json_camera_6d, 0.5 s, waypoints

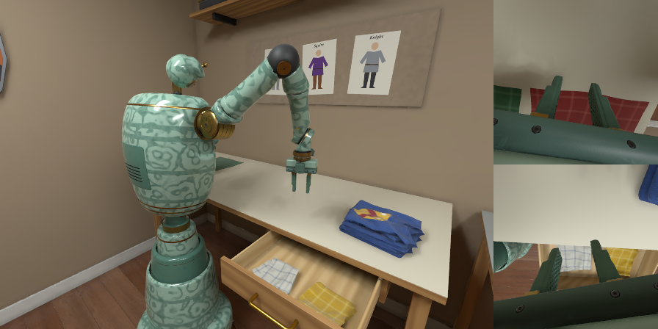R 213 96 924, 3 96 26, 92 8 -39, 41. L -244 -18 1494, 9 97 24, -72 23 -66, 37. Base. Camera 1320, -1 -96 -29
{"right": {"position": [0.213, 0.096, 0.924], "rotation": [0.394, -0.253, 0.884, 0.919, 0.079, -0.387], "gripper": 0.041}, "left": {"position": [-0.244, -0.018, 1.494], "rotation": [0.691, 0.116, -0.714, -0.718, 0.230, -0.658], "gripper": 0.037}, "base": [0.000, 0.000, 0.000]}

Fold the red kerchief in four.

{"right": {"position": [0.204, 0.057, 0.999], "rotation": [0.295, -0.275, 0.915, 0.956, 0.086, -0.282], "gripper": 0.037}, "left": {"position": [-0.279, -0.005, 1.492], "rotation": [0.761, 0.177, -0.624, -0.649, 0.223, -0.728], "gripper": 0.037}, "base": [0.000, 0.000, 0.000]}
